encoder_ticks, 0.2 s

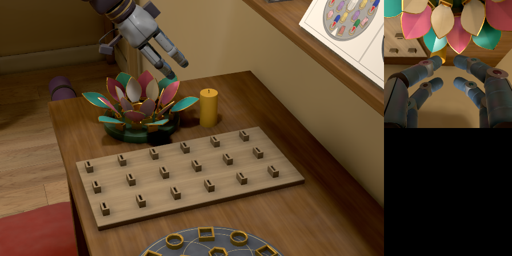R joints 50 29 93 -47 43 -15, 664 -595 133, -13 -61 -78, 99 -9 -9, 15, tips 18 -15 147, 18 16 146, -18 16 147, -18 -16 147. Torso joints 198. Base. Camera -420 -248 678, 80 -29 -52, -34 -94 0
2611,2375,3103,1516,2535,1875,15,18,-15,147,18,16,146,-18,16,147,-18,-16,147,198,0,0,2048

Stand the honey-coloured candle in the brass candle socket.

2674,2419,3017,1645,2561,1806,15,18,-15,147,18,15,146,-18,16,147,-18,-16,147,198,0,0,2048
